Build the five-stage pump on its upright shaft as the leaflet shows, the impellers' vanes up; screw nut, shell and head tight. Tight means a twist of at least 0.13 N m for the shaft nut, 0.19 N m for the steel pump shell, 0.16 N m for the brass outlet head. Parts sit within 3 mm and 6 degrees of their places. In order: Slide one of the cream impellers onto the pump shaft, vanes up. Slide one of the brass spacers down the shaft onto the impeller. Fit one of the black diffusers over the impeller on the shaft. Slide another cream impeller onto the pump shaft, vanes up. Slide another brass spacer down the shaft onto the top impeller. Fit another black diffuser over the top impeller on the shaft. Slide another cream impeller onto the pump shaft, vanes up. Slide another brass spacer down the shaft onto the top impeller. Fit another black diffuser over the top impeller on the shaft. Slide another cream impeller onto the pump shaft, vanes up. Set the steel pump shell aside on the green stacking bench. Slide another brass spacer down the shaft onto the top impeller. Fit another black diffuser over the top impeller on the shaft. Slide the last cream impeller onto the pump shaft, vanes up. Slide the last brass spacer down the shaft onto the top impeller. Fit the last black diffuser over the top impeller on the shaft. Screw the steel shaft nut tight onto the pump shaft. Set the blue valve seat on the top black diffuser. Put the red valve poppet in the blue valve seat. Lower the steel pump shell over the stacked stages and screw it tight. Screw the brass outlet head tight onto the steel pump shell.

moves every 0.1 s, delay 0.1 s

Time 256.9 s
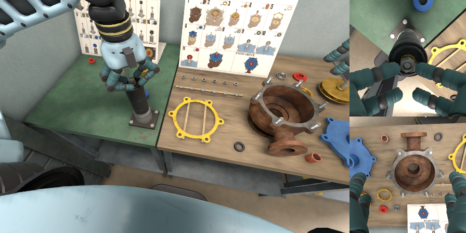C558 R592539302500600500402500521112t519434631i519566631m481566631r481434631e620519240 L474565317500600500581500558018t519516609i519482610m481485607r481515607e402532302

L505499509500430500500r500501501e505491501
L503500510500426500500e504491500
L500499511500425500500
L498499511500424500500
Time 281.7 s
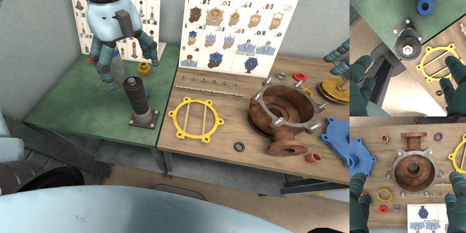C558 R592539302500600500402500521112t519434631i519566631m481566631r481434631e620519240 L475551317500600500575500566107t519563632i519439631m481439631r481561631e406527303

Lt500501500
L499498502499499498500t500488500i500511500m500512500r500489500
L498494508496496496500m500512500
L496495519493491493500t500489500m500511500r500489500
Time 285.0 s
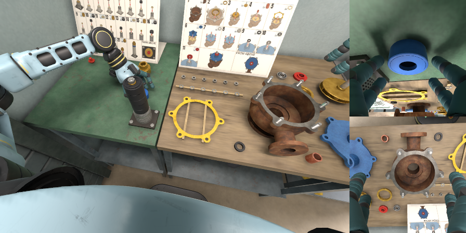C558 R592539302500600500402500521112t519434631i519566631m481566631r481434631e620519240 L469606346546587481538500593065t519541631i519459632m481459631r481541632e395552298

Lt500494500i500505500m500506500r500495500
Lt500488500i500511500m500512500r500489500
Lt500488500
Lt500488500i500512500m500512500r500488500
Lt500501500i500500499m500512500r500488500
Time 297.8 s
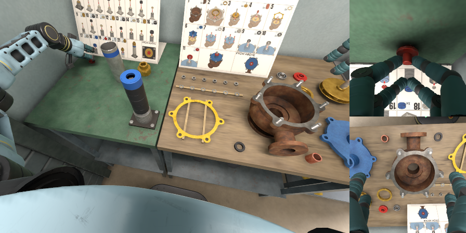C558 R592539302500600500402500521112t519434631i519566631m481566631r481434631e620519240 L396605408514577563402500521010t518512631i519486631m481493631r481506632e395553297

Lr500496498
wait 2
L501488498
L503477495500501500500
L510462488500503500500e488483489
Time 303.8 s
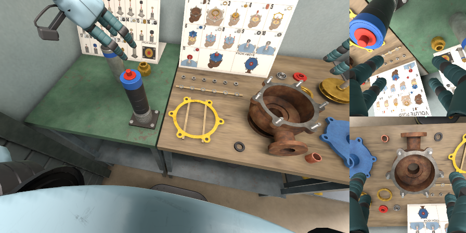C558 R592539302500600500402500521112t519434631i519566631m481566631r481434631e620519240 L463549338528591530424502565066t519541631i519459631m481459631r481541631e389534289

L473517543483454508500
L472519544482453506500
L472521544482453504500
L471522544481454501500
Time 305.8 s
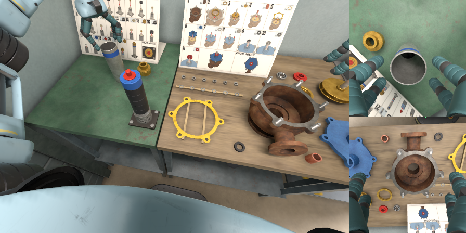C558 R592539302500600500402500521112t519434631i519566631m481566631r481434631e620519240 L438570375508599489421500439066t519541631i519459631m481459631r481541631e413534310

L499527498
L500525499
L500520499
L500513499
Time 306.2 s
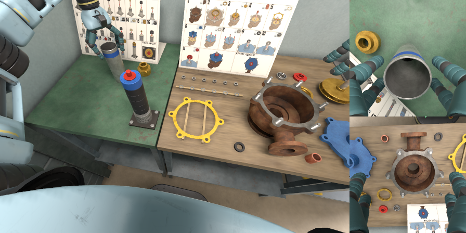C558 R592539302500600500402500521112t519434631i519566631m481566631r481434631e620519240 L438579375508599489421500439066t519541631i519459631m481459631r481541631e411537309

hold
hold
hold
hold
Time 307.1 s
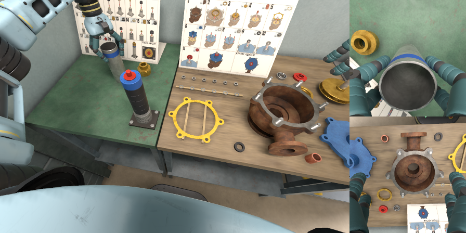C558 R592539302500600500402500521112t519434631i519566631m481566631r481434631e620519240 L438582375508599489421500439047t519532631i519468631m481469631r481532631e410539309

Lt500492498i500513497m500513497r500488497
Lt500487496i500522494m500522494r500479494
Lt500484496i500524493m500525493r500476493
Lm500524493
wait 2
L501488497500498500500
L502476495500495500500
L506460488500487500500
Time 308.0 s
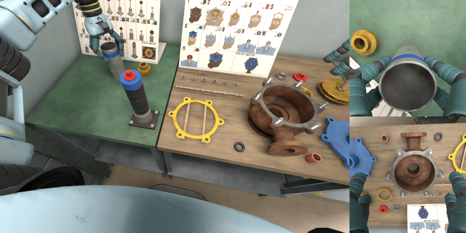C558 R592539302500600500402500521112t519434631i519566631m481566631r481434631e620519240 L438582375508599489421500438043t519530631i519470631m481471631r481530631e410539309

L511447479500477500500e493481492
L517439469500466500500e487478486
L520436462500458499500
L522437459499453499500
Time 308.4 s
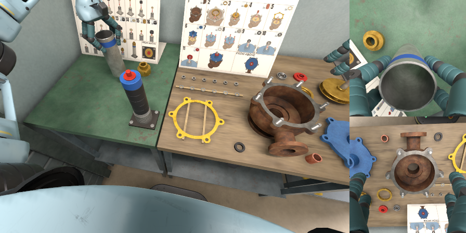C558 R592539302500600500402500521112t519434631i519566631m481566631r481434631e620519240 L442567370510599492437500422043t519530631i519470631m481471631r481530631e407533306

L523439458499451499500
L524442458499451499500
L524446457499451500500e496474486
L524448457499451499500e498471485
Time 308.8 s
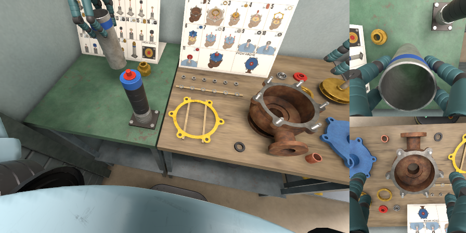C558 R592539302500600500402500521112t519434631i519566631m481566631r481434631e620519240 L449547357514599499487501401043t519530631i519470631m481471631r481530631e403527301

L524451457499450499500e501466483
L524453457500450499500e504465482
L525456457499450500500e508462480
L525460457499451499500e511464482
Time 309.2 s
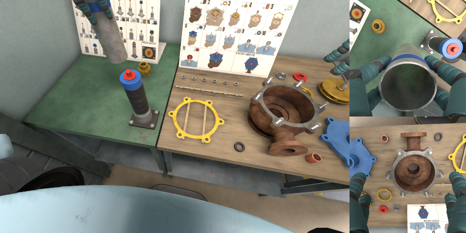C558 R592539302500600500402500521112t519434631i519566631m481566631r481434631e620519240 L457531344512599507543501410043t519530631i519470631m481471631r481530631e403517296

L525463458499451499500e513468484
L524470459500453499500e514472486
L522477462500456500500e514475487
L518488468500462500500
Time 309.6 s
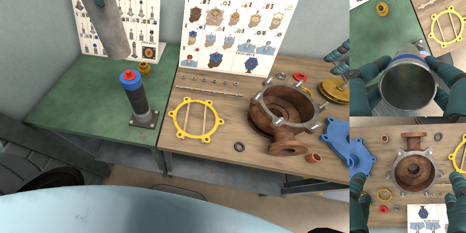C558 R592539302500600500402500521112t519434631i519566631m481566631r481434631e620519240 L464520332508599511581500441043t519530631i519470631m481471631r481530631e406506290

L514498474500470500500
L510509482499479500500
L506514488499487500500
L503512494
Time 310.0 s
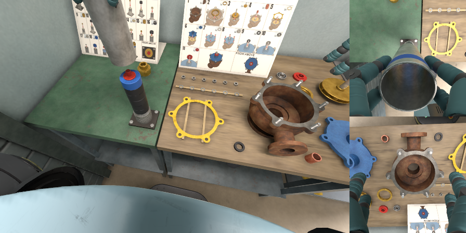C558 R592539302500600500402500521112t519434631i519566631m481566631r481434631e620519240 L470518321502599514598501482043t519530631i519470631m481471631r481530631e408501287

hold
hold
hold
hold
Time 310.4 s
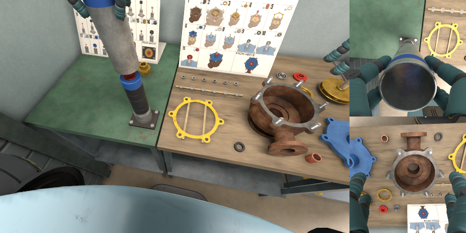C558 R592539302500600500402500521112t519434631i519566631m481566631r481434631e620519240 L471521320501599514599500488043t519530631i519470631m481471631r481530631e408502287

hold
hold
L498499499
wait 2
L499498498
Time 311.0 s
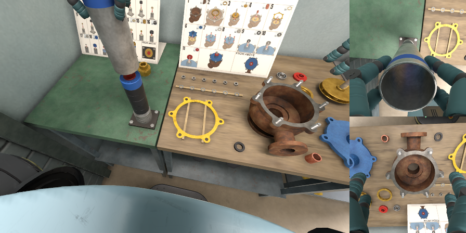C558 R592539302500600500402500521112t519434631i519566631m481566631r481434631e620519240 L471522320501599514599500487043t519530631i519470631m481471631r481530631e407502287

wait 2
L500499497
L500500497
L500504497
L500507497
L500510498i501523493m501523493r501477493
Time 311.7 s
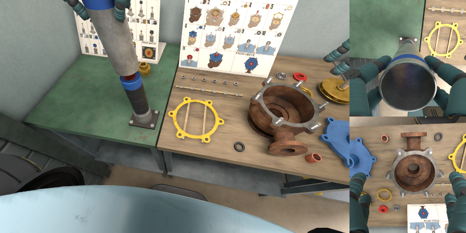C558 R592539302500600500402500521112t519434631i519566631m481566631r481434631e620519240 L471522320501599514599500487043t519530631i519470631m481471631r481530631e407502287

L499511498
L499513499i501523493m501523493r501477493
L499514499i501523493m501523493r501477493
L500512499i501523493m501523493r501477493
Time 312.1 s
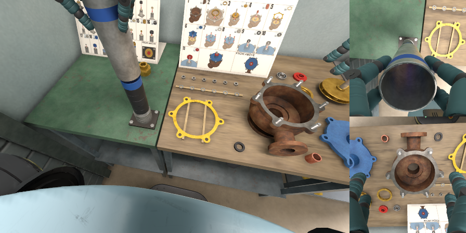C558 R592539302500600500402500521112t519434631i519566631m481566631r481434631e620519240 L471527320501599514599500487043t519530631i519470631m481470631r481530631e405504287

L500508498i501523493m501523493r501477493
Li501523493m501523493r501477493
L499500498i501523493m501523493r501477493
Li501523493m501523493r501477493
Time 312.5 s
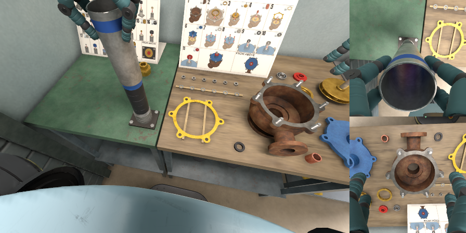C558 R592539302500600500402500521112t519434631i519566631m481566631r481434631e620519240 L471531320501599514599500488043t519530631i519470631m481470631r481530631e404505288

Li501523493m501523493r501477493
Li501523493m501523493r501477493
Li501523493m501524493r501477493
L500503499i502523493m502524493r502477493
L500513499i502523493m502523493r502477493e496503499
L500523499i502523493m502523493r502477493e493507500
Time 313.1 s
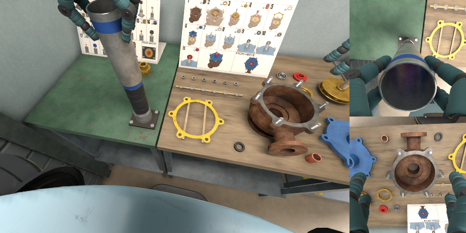C558 R592539302500600500402500521112t519434631i519566631m481566631r481434631e620519240 L471531320501599514599500487043t519530631i519470631m481471631r481530631e404505288

L499530498i502523493m502523493r502477494e491510501
L499534498i502523493m502524493r502477494e491512502
L499535498i502523493m502524493r502477494e491513503
L500536499i502523493m502524493r502477494e492512503
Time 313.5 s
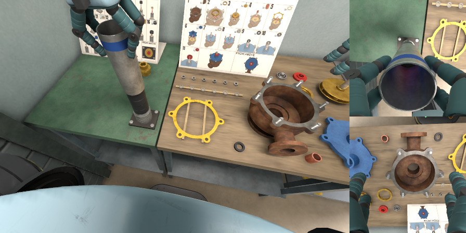C558 R592539302500600500402500521112t519434631i519566631m481566631r481434631e620519240 L471541320501599514599500487043t519530631i519470631m481471631r481530631e401508288

L500536498i502523493m502523493r502477493
L500535498i502523493m502523493r502477493
L499533498i502523493m502523493r502477493
L499530498i502523493m502524493r502477494
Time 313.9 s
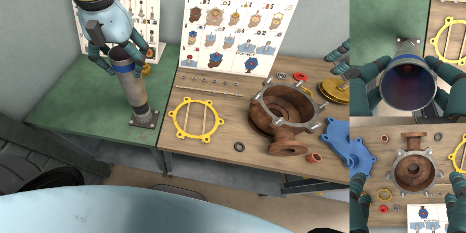C558 R592539302500600500402500521112t519434631i519566631m481566631r481434631e620519240 L471554320501599514599500488043t519530631i519470631m481471631r481530631e399513289

L499526498i502523493m502524493r502477494
L500520499i502523493m502524493r502477494
L500513499t499485496i502523493m502523493r502477493
L500507498i502523493m502523493r502477493
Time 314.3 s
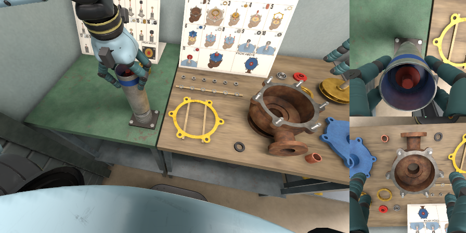C558 R592539302500600500402500521112t519434631i519566631m481566631r481434631e620519240 L471564320501599514599500487043t519530631i519470631m481471631r481530631e398516290

Li502523493m502524493r502477493
L499500499i502523493m502524493r502477493
hold
hold
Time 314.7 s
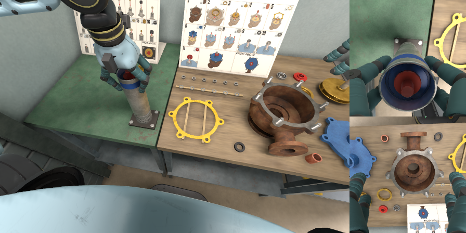C558 R592539302500600500402500521112t519434631i519566631m481566631r481434631e620519240 L471566320501599514599500487043t519530631i519470631m481470631r481530631e397517290

hold
L499499498500504499500m500523493
L499499498500509499500t500486497i500522494m500522494r500478494
L499499498501518500500
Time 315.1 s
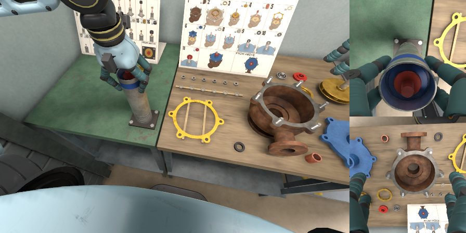C558 R592539302500600500402500521112t519434631i519566631m481566631r481434631e620519240 L471566320502599514599500487043t519530631i519470631m481470631r481530631e397517291

L499499498501528500500t500487497i500521494m500521494r500479494e495505498
L499499498500540500500r500480494
L498499499500551500500m500520494
L498499499500561500500
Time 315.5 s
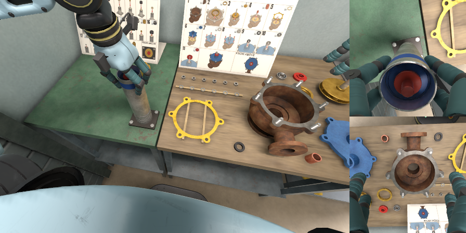C558 R592539302500600500402500521112t519434631i519566631m481566631r481434631e620519240 L471566320506599512588500453043t519530631i519470631m481470631r481530631e395519290

L498499500500568500500e494512500
L498499500500572499500
L499499500500574499500
L499499501500574499500e504506508
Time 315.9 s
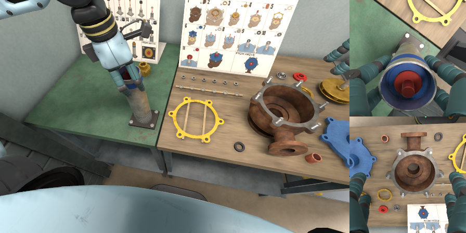C558 R592539302500600500402500521112t519434631i519566631m481566631r481434631e620519240 L471566320513599504530500404043t519530631i519470631m481470631r481530631e393523290

L500499501500574500500
L500499501500574500500
L501499501500574500500e513500514
L501499501500574499500
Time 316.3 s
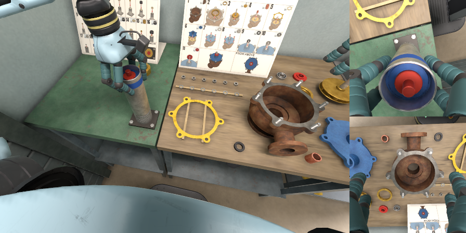C558 R592539302500600500402500521112t519434631i519566631m481566631r481434631e620519240 L471566320511599493447500415043t519530631i519470631m481470631r481530631e395525294

L501499500500574499500
L502499500500574500500e516500515
L502499500500574500500
L502499499500573500500
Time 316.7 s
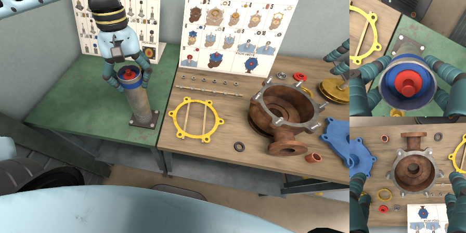C558 R592539302500600500402500521112t519434631i519566631m481566631r481434631e620519240 L471566321502599487401500485043t519530631i519470631m481471631r481530631e400526298

L502499499500573500500i500520495m500519495e514500511
L502499498501574500500
L502499498501574500500
L502499497501574500500e508502506
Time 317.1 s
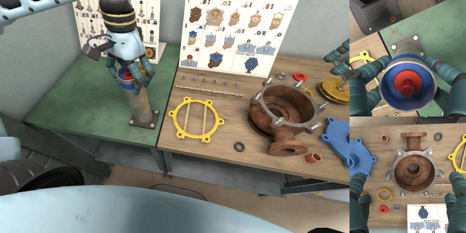C558 R592539302500600500402500521112t519434631i519566631m481566631r481434631e620519240 L472566320492599490424500564043t520530631i519470631m481471631r481530631e405526302

L502499497500574500500
L501499497500574501500e501497500
L501499497501574501500e497496497
L500499496501574500500
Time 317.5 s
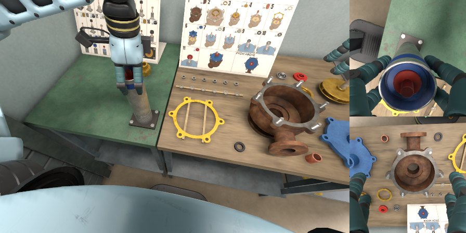C558 R592539302500600500402500521112t519434631i519566631m481566631r481434631e620519240 L472566320487599499499500600043t520530631i519470631m481470631r481530631e407527303

L500499496501572500500e491504495
L500499497500566500500e490506495
L500499497501558500500
L500499497501545500500
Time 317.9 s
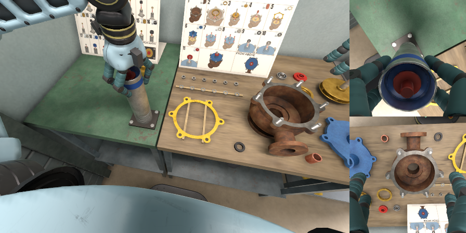C558 R592539302500600500402500521112t519434631i519566631m481566631r481434631e620519240 L472566320490599510572500570043t520530631i519470631m481471631r481530631e404527302

L500499497501532500500
L500499498500518500500
L500499498500509500500
hold
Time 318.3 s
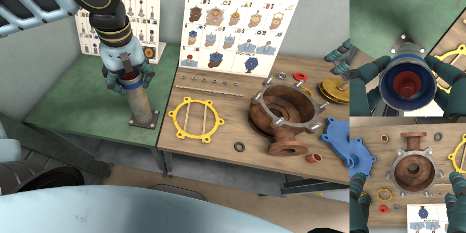C558 R592539302500600500402500521112t519434631i519566631m481566631r481434631e620519240 L471566320494599513592500540043t520530631i519470631m481471631r481530631e402529301

Lt499487497i501520494m501520495r501480495
hold
hold
L500498499500500500500
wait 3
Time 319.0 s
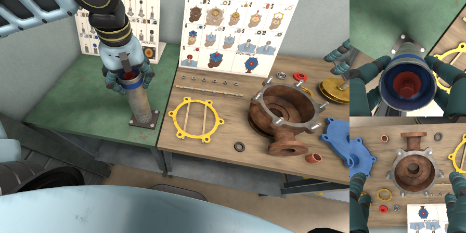C558 R592539302500600500402500521112t519434631i519566631m481566631r481434631e620519240 L471566320494599512592501538043t519530631i519470631m481470631r481530631e401529301

L500500498501498500500t499492498i501512497m501512497r501488497
L500500498501496499500t500499500i500502500m500502500r500498500
L500500498499492499500t500502500i500498500m500498500r500502500
L500500498498486498500t500504500i500496500m500496500r500504500
L500500499497473498500t500506500i500494500m500494500r500506500
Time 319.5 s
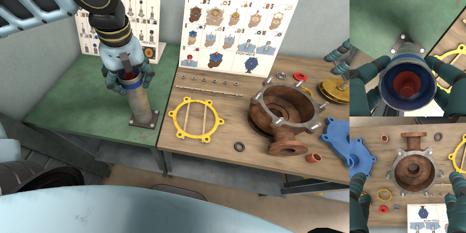C558 R592539302500600500402500521112t519434631i519566631m481566631r481434631e620519240 L471566320494599512591500542046t519531631i519468631m481469631r481531631e401529301

L500499499497460497500t500506500i500494500r500506500
L500499500497447497500i500496500r500504500e504494501
L500499500498438497500t499501500i500499500
L500500500498433497500
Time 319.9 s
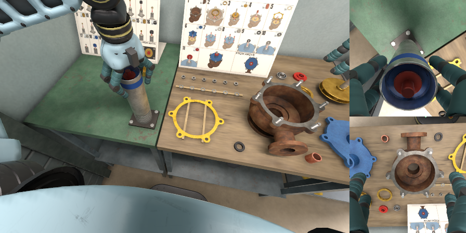C558 R592539302500600500402500521112t519434631i519566631m481566631r481434631e620519240 L471566320494600506567499574058t519538631i519463631m481464631r481537631e402529301

L499499500499431496500
L499499500500430496500e495496495
L498499500500430496500
L499499500501430496500
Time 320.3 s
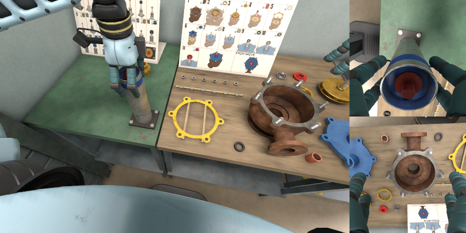C558 R592539302500600500402500521112t519434631i519566631m481566631r481434631e620519240 L472566320496600500495499600058t518537631i519463631m481463631r481537631e402528301

L499499499501430497500e493496493
L499500499501431498500
L499500499501431499500
L500500499501431500500e498493496
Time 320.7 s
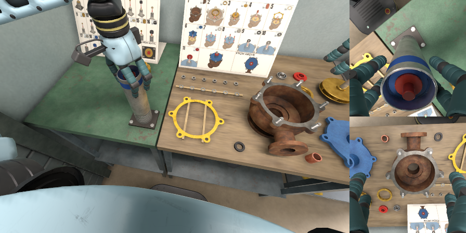C558 R592539302500600500402500521112t519434631i519566631m481566631r481434631e620519240 L471566320500600500424500565058t518537631i519463631m481463631r481537631e400526298

L500499499500430500500
L500499499500430500500
L499499499500430499500e500493496
L499499499500430499500
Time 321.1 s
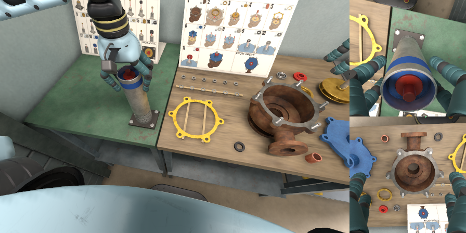C558 R592539302500600500402500521112t519434631i519566631m481566631r481434631e620519240 L472566320500600500400500500058t518537631i519463631m481463631r481537631e400524297

L499500499500430499500
L499500499500431500500e501492497
L500500499500432500500
L500499499500437500500
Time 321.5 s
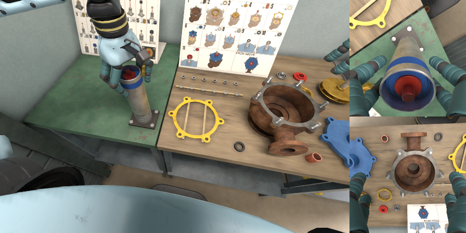C558 R592539302500600500402500521112t519434631i519566631m481566631r481434631e620519240 L471566320500600500439500421058t518537631i519463631m481463631r481537631e399522296

L500499499500444500500e501493497
L499499499500456500500
L499500499500468500500
L499500499500481500500
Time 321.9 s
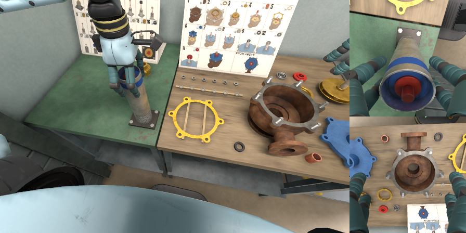C558 R592539302500600500402500521112t519434631i519566631m481566631r481434631e620519240 L471566320500600500501500400058t518537631i519463631m481463631r481537631e400519295

hold
hold
hold
hold
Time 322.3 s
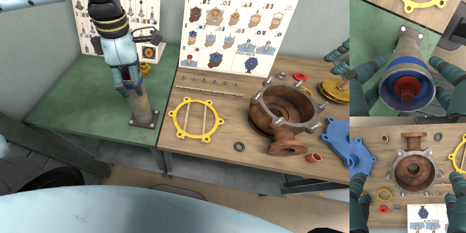C558 R592539302500600500402500521112t519434631i519566631m481566631r481434631e620519240 L471566320500600500518500402058t518537631i519463631m481463631r481537631e400519295

L500499499501502500500t500494500i500506500m500506500r500494500
L500499499500503500500t500488500i500512500m500512500r500488500
L500499499500504500500t500488500i500512500m500512500r500488500
L499500499500505500500t500488500i500512500m500504500r500488500
L499500499500508500500t500498499i500505499m500506499r500495499
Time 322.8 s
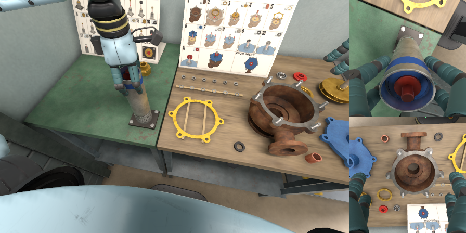C558 R592539302500600500402500521112t519434631i519566631m481566631r481434631e620519240 L472566320500600500515500401045t518530631i519469632m481468631r481531631e400519295

L499500499500513500500t500493498i500513497m500514497r500488497
L499500500500526500500t500489496i500521493m500523494r500481494
L499500499500541499500t500487497i500522494r500480494e500503501
L500500499500556500500i500520494
